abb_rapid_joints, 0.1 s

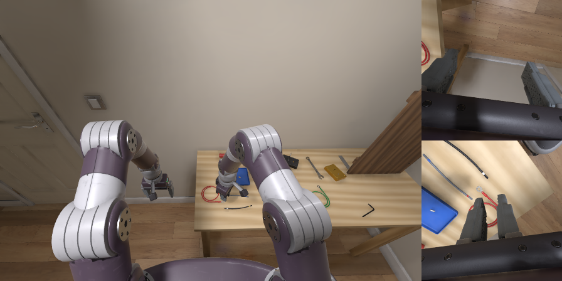R joints -17 41 23 94 0 22 -39, 438 -73 151, -1 0 -100, -83 56 0, 19. L joints 5 32 26 99 0 23 -5, 435 220 184, 0 0 -100, 0 100 0, 94. Torso joints 791. Base. Camera 25 0 911, 72 -1 -70, -1 -100 0
T_ROB_R: MoveAbsJ [-17.2,40.9,22.9,94.4,-0.4,22.2,-38.6], vmax, fine, tool0;
T_ROB_R: g_MoveTo 19.2;
T_ROB_L: MoveAbsJ [4.6,31.6,26.5,99.0,0.0,22.9,-4.6], vmax, fine, tool0;
T_ROB_L: g_MoveTo 94.0;
Set_torso [791.1];
Set_base [0.0,0.0,0.0];

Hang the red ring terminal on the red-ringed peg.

T_ROB_R: MoveAbsJ [-17.7,45.5,22.1,89.7,-0.9,22.5,-46.5], vmax, fine, tool0;
T_ROB_R: g_MoveTo 16.2;
T_ROB_L: MoveAbsJ [4.6,31.6,26.5,98.9,0.0,23.0,-4.7], vmax, fine, tool0;
Set_base [0.1,-0.2,0.0];
